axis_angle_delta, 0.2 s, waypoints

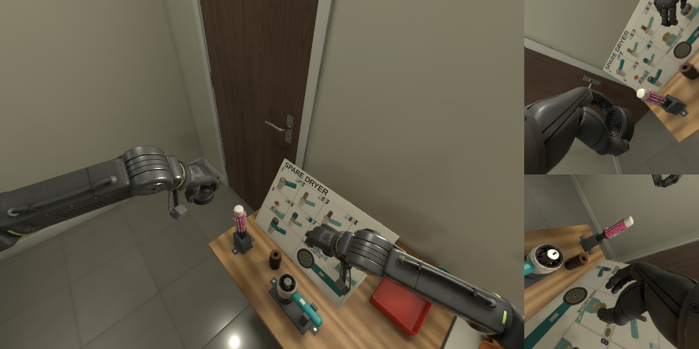R 421 -161 201, 24 -22 -95, 67 75 -1, 33, tips 12 17 104, 20 62 106, 5 62 105, -9 33 56, -18 33 50. L 501 159 342, 24 23 -94, -69 73 0, 52, tips 13 -7 104, 20 -72 105, 5 -72 106, -8 -36 47, -18 -35 42. Base. Camera 135 -1 760, 72 1 -69, 1 -100 0

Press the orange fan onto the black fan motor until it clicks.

right position: 0.0 0.0 0.0; gripper: 3.3; thumb: 0.0 0.0 0.0; ring: 0.0 0.0 0.0; little: 0.0 0.0 0.0
left position: 0.0 0.0 0.0; gripper: 3.8; thumb: 0.1 -2.0 -0.2; index: -0.1 1.0 -0.1; middle: 0.0 1.1 -0.2; ring: 0.0 0.0 0.0; little: 0.0 0.0 0.0
base: -0.7 -2.7 4.0
